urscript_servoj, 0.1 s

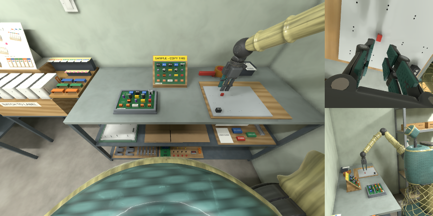R joints 153 36 3 109 -45 -51 112, 665 -437 100, -1 0 -100, -100 8 1, 28. Torso joints 510. Base. Camera 127 -7 554, 65 -5 -76, -7 -100 0
servoj([2.6790, 0.6304, 0.0465, 1.9093, -0.7910, -0.8860, 1.9593])
rq_move(190)
set_torso([0.510])
set_base([0.000, 0.000, 0.0000])

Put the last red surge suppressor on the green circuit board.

servoj([2.6694, 0.6411, 0.0295, 1.8931, -0.8024, -0.8802, 1.9414])
set_base([0.000, 0.000, -0.0005])
